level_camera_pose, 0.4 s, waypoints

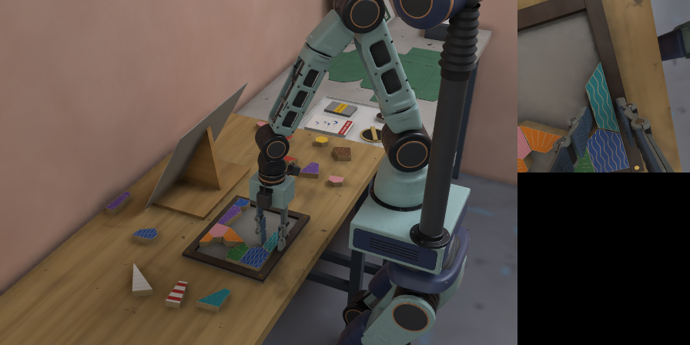R 24 1048 1340, 0 100 2, 89 1 -46, 41. Base. Camera 1086, 0 54 84, 100 1 0
R506762585500600502589501454041 B500500500

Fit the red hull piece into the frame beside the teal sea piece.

R507753595501600501581500441041
